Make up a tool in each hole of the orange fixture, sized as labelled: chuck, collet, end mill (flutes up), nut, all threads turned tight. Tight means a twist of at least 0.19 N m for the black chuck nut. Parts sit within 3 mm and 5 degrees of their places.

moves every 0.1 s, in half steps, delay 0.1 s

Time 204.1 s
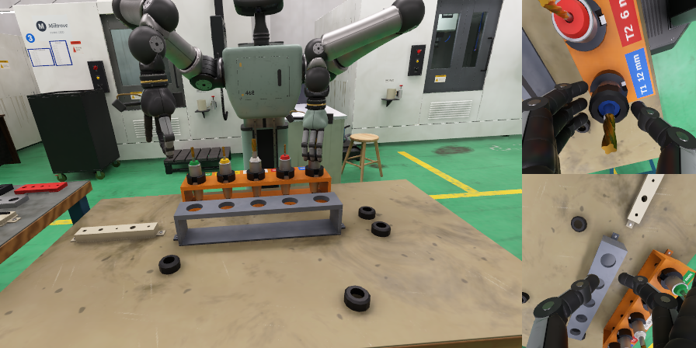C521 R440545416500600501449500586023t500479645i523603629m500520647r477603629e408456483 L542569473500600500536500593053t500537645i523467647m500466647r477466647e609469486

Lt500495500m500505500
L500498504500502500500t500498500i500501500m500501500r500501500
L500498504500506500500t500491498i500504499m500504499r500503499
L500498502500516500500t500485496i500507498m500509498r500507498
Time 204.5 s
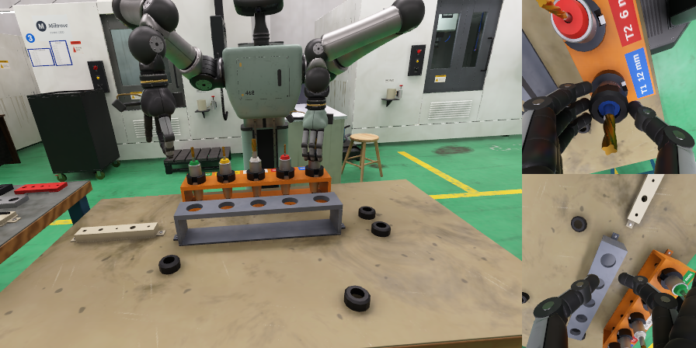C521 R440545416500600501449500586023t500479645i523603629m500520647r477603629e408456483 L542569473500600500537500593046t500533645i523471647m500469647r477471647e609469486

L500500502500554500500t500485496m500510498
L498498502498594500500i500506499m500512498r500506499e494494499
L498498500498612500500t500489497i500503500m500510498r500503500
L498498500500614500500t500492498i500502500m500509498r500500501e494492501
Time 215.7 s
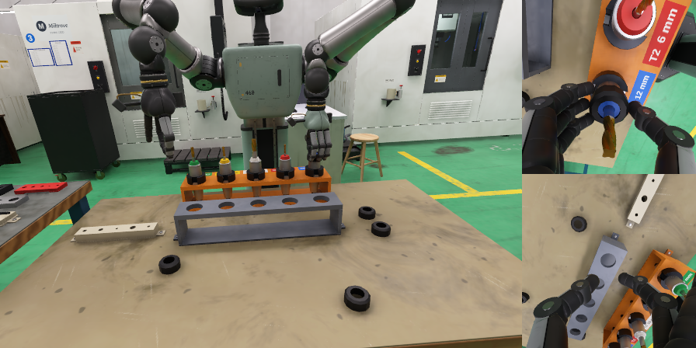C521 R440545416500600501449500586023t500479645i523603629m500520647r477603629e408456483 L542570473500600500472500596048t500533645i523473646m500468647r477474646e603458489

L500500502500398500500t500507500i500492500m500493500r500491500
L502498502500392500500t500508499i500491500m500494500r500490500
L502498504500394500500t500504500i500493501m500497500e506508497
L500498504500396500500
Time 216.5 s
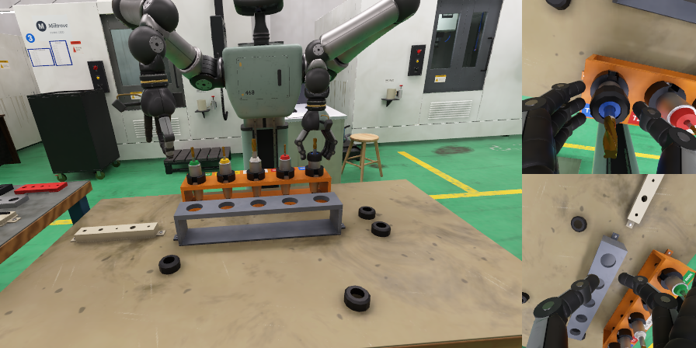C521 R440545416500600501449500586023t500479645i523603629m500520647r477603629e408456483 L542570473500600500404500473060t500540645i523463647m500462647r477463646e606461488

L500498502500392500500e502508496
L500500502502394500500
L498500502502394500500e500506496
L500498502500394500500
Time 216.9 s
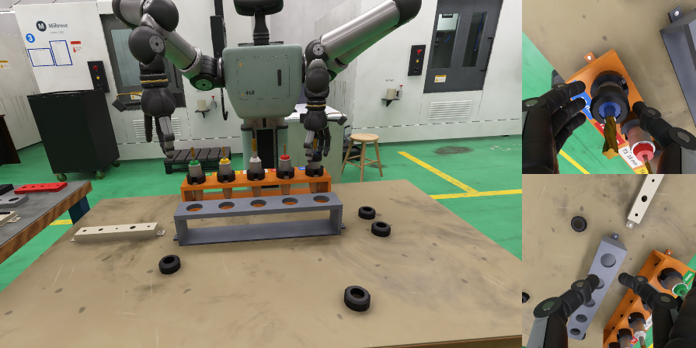C521 R440545416500600501449500586023t500479645i523603629m500520647r477603629e408456483 L542570473500600500454500411059t500539645i523463647m500462647r477463646e607463488

L500498502500394500500
L500498502500394500500e502506496
L500498502500394500500
L500500502500402500500
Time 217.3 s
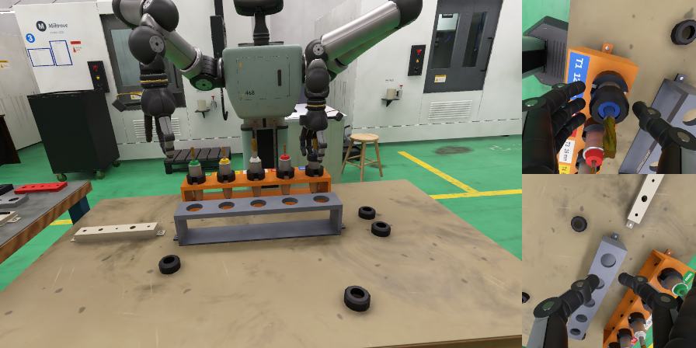C521 R440545416500600501449500586023t500479645i523603629m500520647r477603629e408456483 L542570473500600500532500405059t500539645i523463647m500462647r477463646e607465487

L500500502502438500500
L500498502500478500500
hold
hold
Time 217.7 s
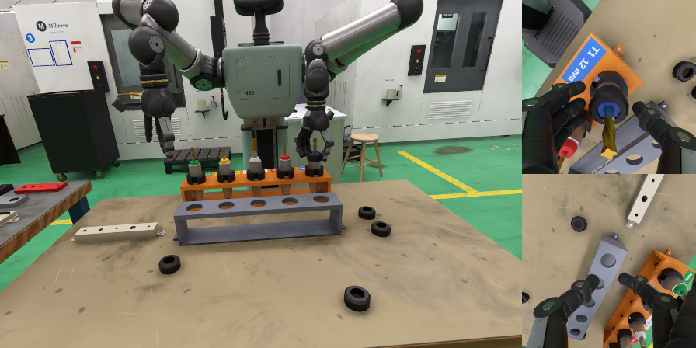C521 R440545416500600501449500586023t500479645i523603629m500520647r477603629e408456483 L542570473500600500565500424059t500539645i523463647m500462647r477463646e608466487

Lt500498500i500502500m500502500r500501501
Lt500495500i500505500m500505500r500505501
Lt500491500i500509500m500509500r500509500
Lt500489500i500511500m500511500r500511500
L502500500500502500500t500495500i500503500m500503500r500501500
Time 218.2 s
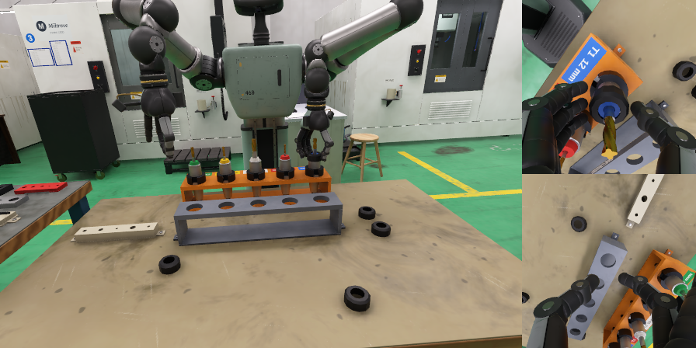C521 R440545416500600501449500586023t500479645i523603629m500520647r477603629e408456483 L542570473500600499564500423051t500536645i523467647m500467647r477467647e608466487

Lt500494498i500502499m500503499r500502499
L502498500500506500500t500485495i500505498m500509497r500506498
L500498502500516500500t500477492i500510497m500515496r500511497e494494501
L500498502500550500500t500479493m500516496
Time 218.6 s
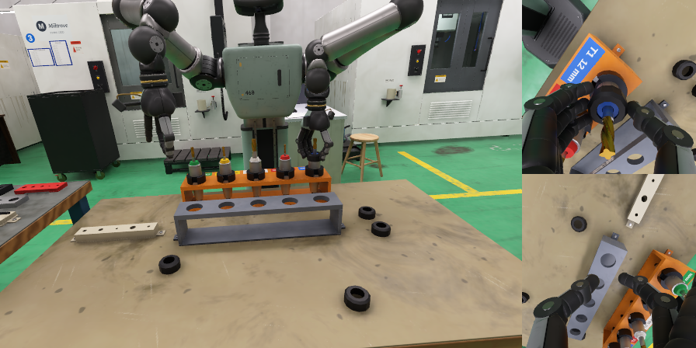C521 R440545416500600501449500586023t500479645i523603629m500520647r477603629e408456483 L542570473500600500562500422044t500530644i523473646m500468647r477473646e608466487

L498498502500584500500t500478493i500509498m500521495r500510498
L498498502498600500500t500478493i500507499e492490501
L498498502498604500500
L498498502498604500500t500477492m500521495
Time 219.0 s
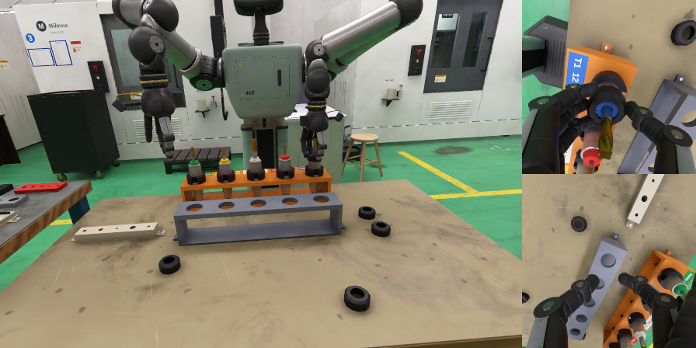C521 R440545416500600501449500586023t500479645i523603629m500520647r477603629e408456483 L542570472500600500514500401043t500528644i523479645m500468647r477477645e607464487

L498498502498604500500
L498498504498604500500e492490501
L498498504498600500500
L498498504498578500500
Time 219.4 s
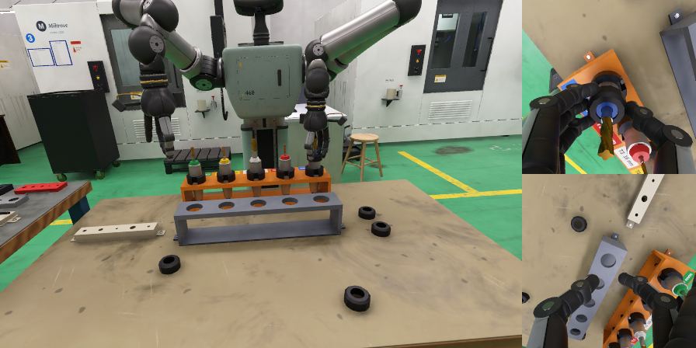C521 R440545416500600501449500586023t500479645i523603629m500520647r477603629e408456483 L541570472500600500440500420043t500529644i523479645m500468647r477477645e606463488

L498498504500554500500
L498498504500544500500
L498498504498542502500e500494504
L500498504498542502500
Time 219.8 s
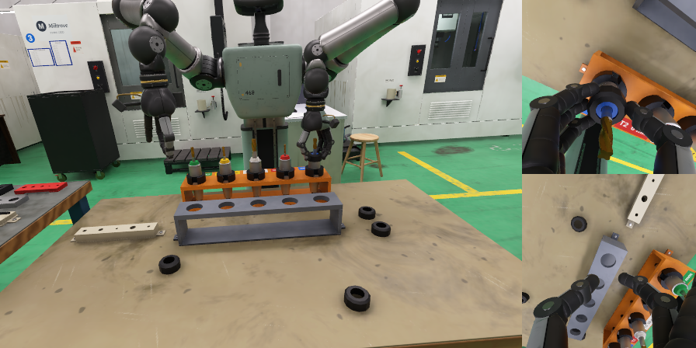C521 R440545416500600501449500586023t500479645i523603629m500520647r477603629e408456483 L541570473500600500409500458043t500528644i523479645m500468647r477477645e605462487

L500498504500540500500
L500498504500540500500
L500498504500542500500
L500498504500542502500
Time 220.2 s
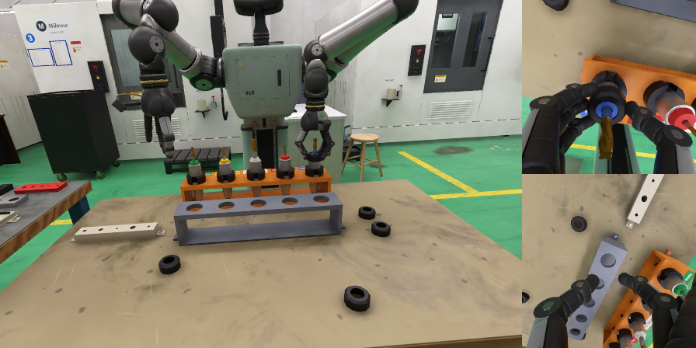C521 R440545416500600501449500586023t500479645i523603629m500520647r477603629e408456483 L541570473500600500401500488043t500528644i523479645m500468647r477477645e604461488

L500498504498540502500
L500498504498532502500
L500498504500522500500
L500498502500496500500
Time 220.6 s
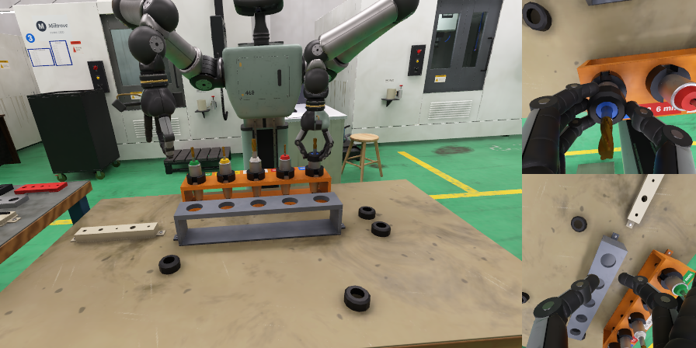C521 R440545416500600501449500586023t500479645i523603629m500520647r477603629e408456483 L541570473500600500401500516043t500528644i523479645m500468647r477478645e605461488

hold
hold
hold
hold
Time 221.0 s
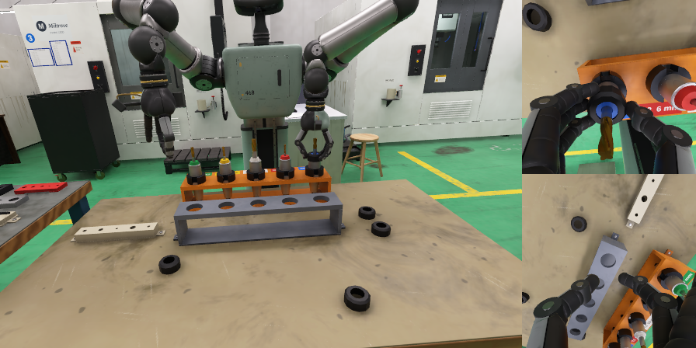C521 R440545416500600501449500586023t500479645i523603629m500520647r477603629e408456483 L541570473500600500401500514044t500529644i523479645m500467647r477476646e605461488

Lt500484495i500504499m500515497r500506498
Lt500495499i500501500m500504500r500502500
Lt500501500i500499500m500499500r500499500
hold
Li500499500r500499500
Lt500501500i500499500m500499500r500499500
Lt500503500i500497500m500497500r500497500
L500494502t500508500i500489500m500493500r500489500
L500474502t500510500i500481500m500491499r500487500
L500446502t500507501i500486501m500494500
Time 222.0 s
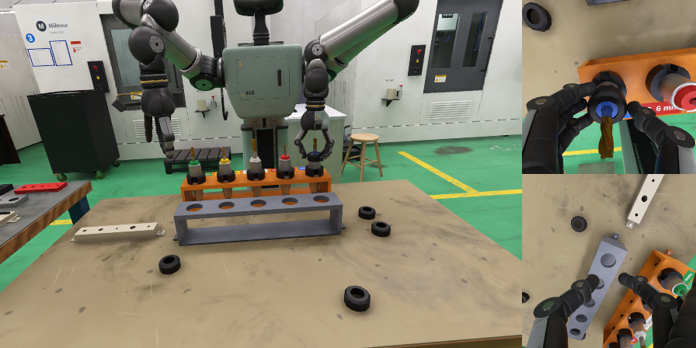C521 R440545416500600501449500586023t500479645i523603629m500520647r477603629e408456483 L541570473500600500401500514052t500533644i523474646m500463647r477472646e605461488

L498420504i500493501m500498500r500494501
L502412502500496500500t500502500m500501500e511458545
L519440486500484500500m500503500e516476535
L537482470500472500500e520502516
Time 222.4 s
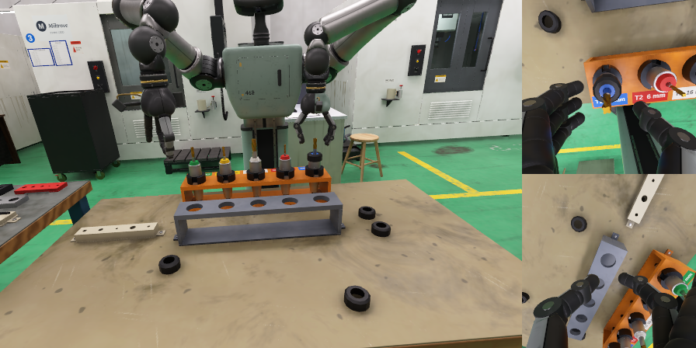C521 R440545416500600501449500586023t500479645i523603629m500520647r477603629e408456483 L541555473500600500401500513064t500540645i523461647m500458647r477461647e608453496

L548516459502466500500
L550536457502462500500
L550544459500460500500
L550544461498462498500
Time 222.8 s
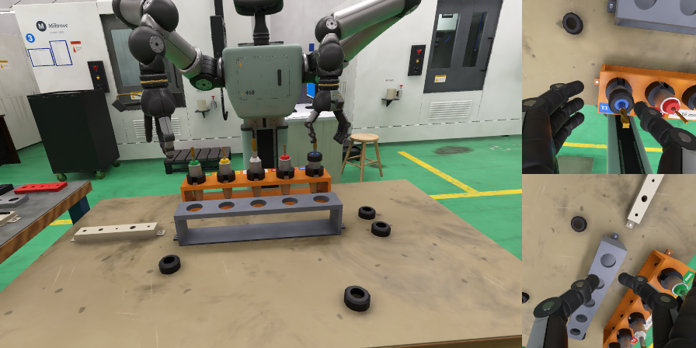C521 R440545416500600501449500586023t500479645i523603629m500520647r477603629e408456483 L550556464500600501401500488063t500541645i523461647m500460647r477461647e613457498

L549544463498462498500
L546546461500460498500
L546548461500460500500e520554484
L545548463500462500500
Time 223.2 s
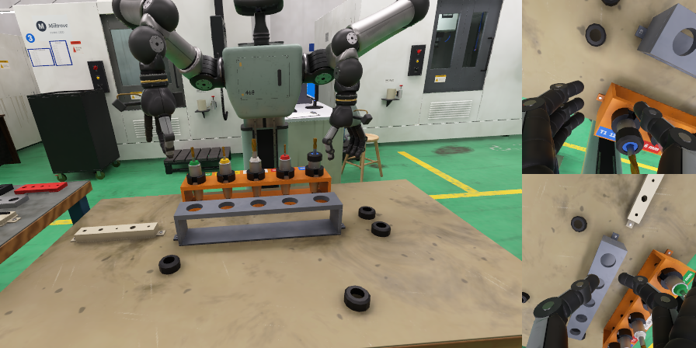C521 R440545416500600500449500586023t500479645i523603629m500520647r477603629e408456483 L561566455500600500409500459063t500541645i523461647m500460647r477461647e617465496

L547552465498460498500
L543552466498462498500e511546487
L541556468500462500500e513558487
L537558472500462500500
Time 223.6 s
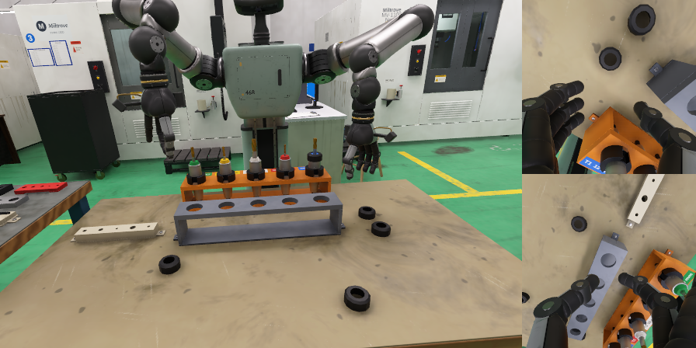C521 R440545416500600500449500586023t500479645i523603629m500520647r477603629e408456483 L571578447500600500425500434063t500541645i523461647m500460647r477461647e621476493

L526554479498466498500
L515544488498474498500
L506526497498486500500
hold
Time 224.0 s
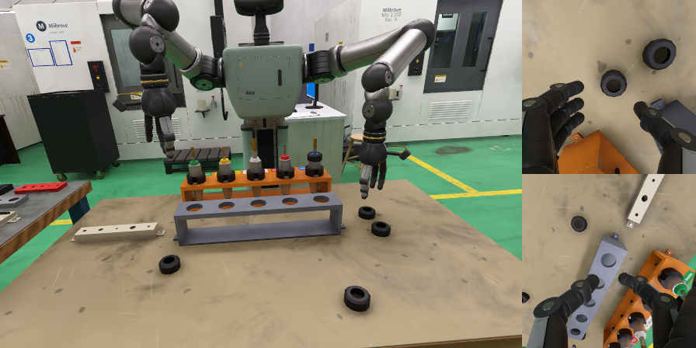C521 R440545416500600501449500586023t500479645i523603629m500520647r477603629e408456483 L577590441500600500444500417063t500541645i523461647m500460647r477461647e622485491

hold
hold
hold
hold
L496516496
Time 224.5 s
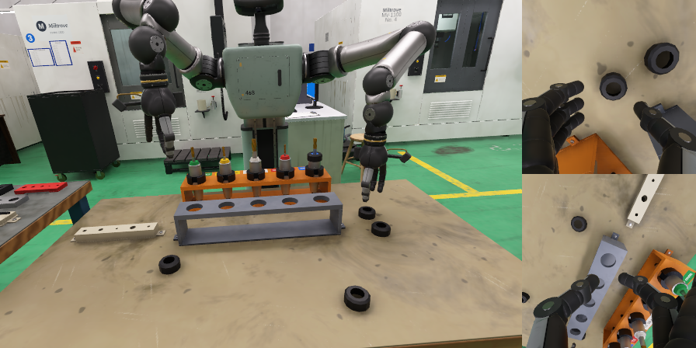C521 R440545416500600501449500586023t500479645i523603629m500520647r477603629e408456483 L577591441500600500445500416063t500541645i523461647m500460647r477461647e622485491

L495534492
L495546494502500498500e490542479
L498548496e490542481
L498540498
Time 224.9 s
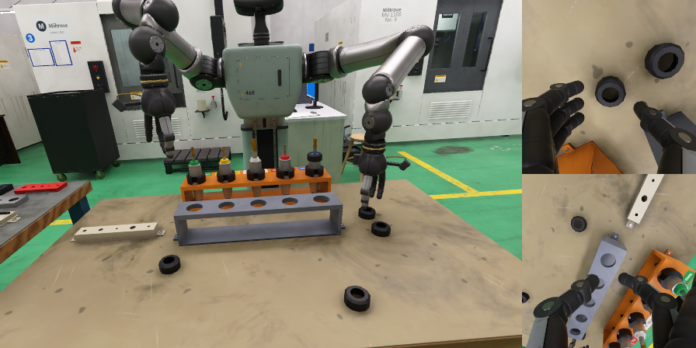C521 R440545416500600501449500586023t500479645i523603629m500520647r477603629e408456483 L576597440500600500445500416063t500541645i523461647m500460647r477461647e621490488

L500528500
L500522502
L498518504
L498508502
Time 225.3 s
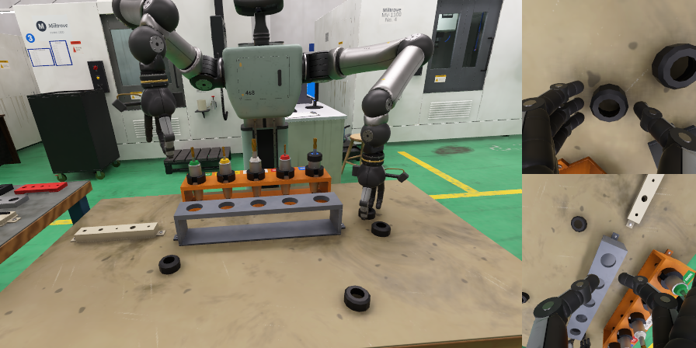C521 R440545416500600501449500586023t500479645i523603629m500520647r477603629e408456483 L576604439501600501445501416063t500541645i523461647m500460647r477461647e620495486

hold
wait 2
Lt500496500i500504500m500504500r500504500
Lt500493500i500507500m500507500r500507500
Lt500490500i500510500m500510500r500510500
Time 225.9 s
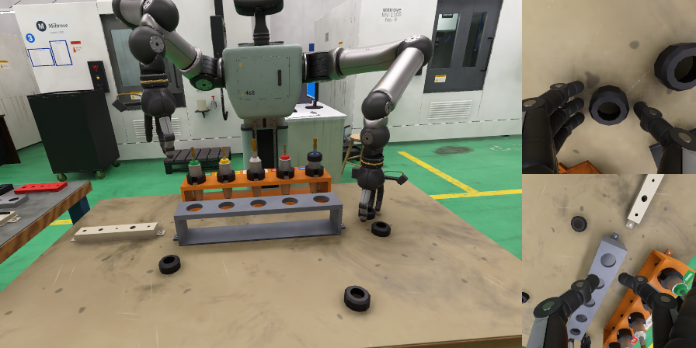C521 R440545416500600501449500586023t500479645i523603629m500520647r477603629e408456483 L576606439500600500445501416061t500540645i523461647m500461647r477461647e619495486

Lt500489500i500511500m500511500r500511500
Lt500495500i500503500m500503500r500503500
Lt500494499i500502499m500503499r500503499
Lt500485496i500505498m500509498r500506498
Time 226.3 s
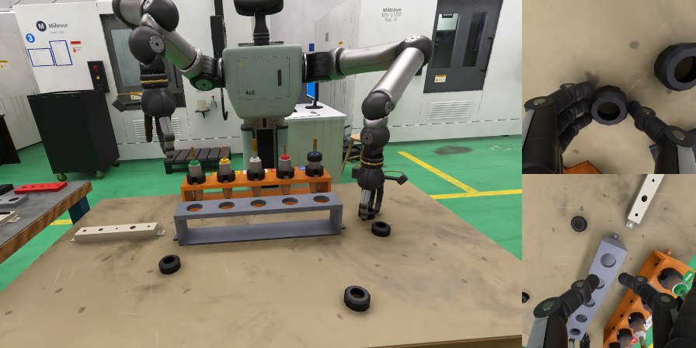C521 R440545416500600501449500586023t500479645i523603629m500520647r477603629e408456483 L576606439500600500445501416047t500532645i523471647m500468647r477471647e619495486

Lt500476492i500511497m500514496r500511497
Li500509498m500515497
L498494502500498500500t500478492i500510498m500522495r500510498
L496474502500492500500m500523495
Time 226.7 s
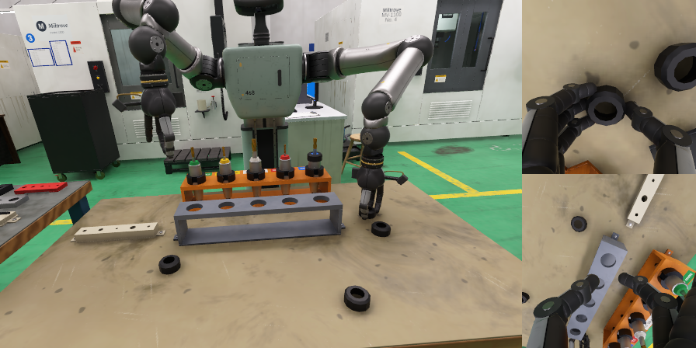C521 R440545416500600501449500586023t500479645i523603629m500520647r477603629e408456483 L576606439500600501445501416043t500527644i523476645m500466647r477477645e619495486

L490450501500482500500
L474434505500472500500t500478493
L460428506500464500500
L448430505500462500500
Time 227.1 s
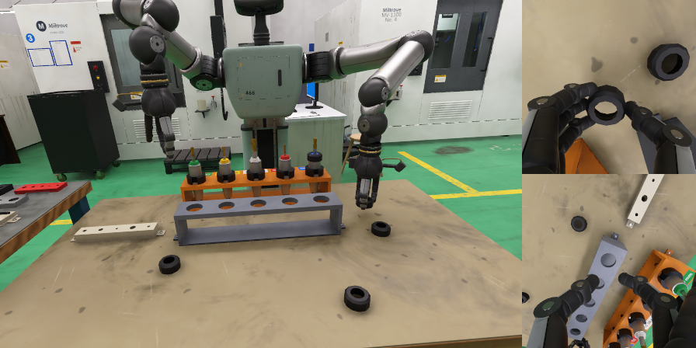C521 R440545416500600501449500586023t500479645i523603629m500520647r477603629e408456483 L572596440500600500460501408043t500528644i523477645m500467647r477478646e620492487

L442436508500462500500
L439440508500460500500e464462480
L435442511500460500500e460452480
L435444515500460500500e460458482
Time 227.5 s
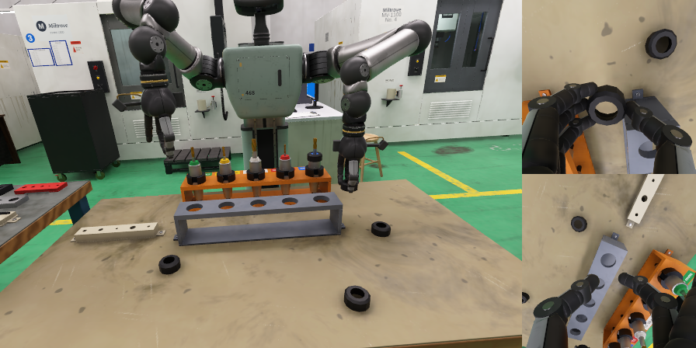C521 R440545416500600501449500586023t500479645i523603629m500520647r477603629e408456483 L560582441500600500489500401043t500528644i523477645m500468647r477478646e616485485

L436444519500460500500e460458486
L438444524502460500500e461454490
L441446530502462502500e465460493
L441446534500462502500e466454497
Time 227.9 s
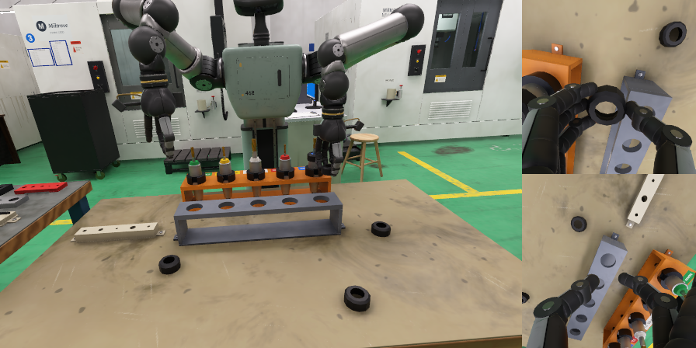C521 R440545416500600501449500586023t500479645i523603629m500520647r477603629e408456483 L546570446500600500519500402043t500528644i523477645m500468647r477478646e607475482

L444446540500460500500e466454499
L446448544500460500500e466458501
L448450547500460500500e467454507
L451452549502460500500e469460507
